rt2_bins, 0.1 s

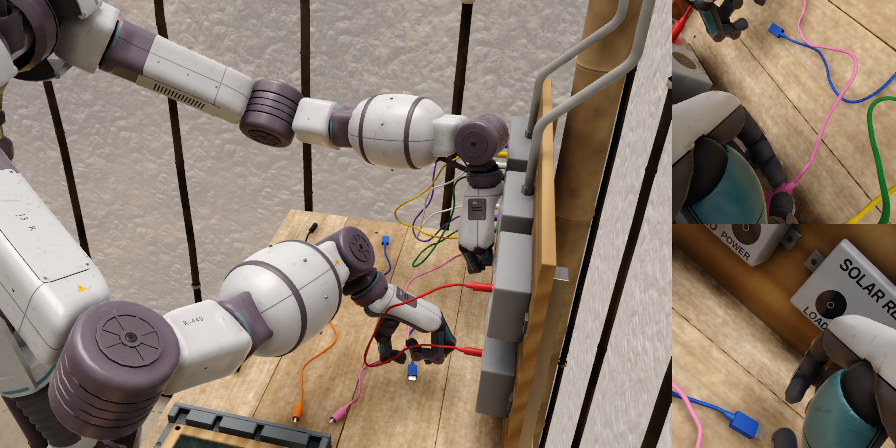R 697 -157 45, 6 -10 -99, 99 -11 7, 15, tips 24 34 133, 26 83 135, 9 55 93. L 851 78 114, 35 35 -87, 23 87 44, 0, tips 25 -44 133, 27 -70 136, 8 -56 78. Base. Camera 571 -1038 872, -1 85 -52, 100 2 0

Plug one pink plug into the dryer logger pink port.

0 128 128 128 128 128 128 223 128 128 128 128 128 128 128 128 128 128 129 128 128 128 128 254 128 130 130 127 126 130 128 128 128 128 128 128
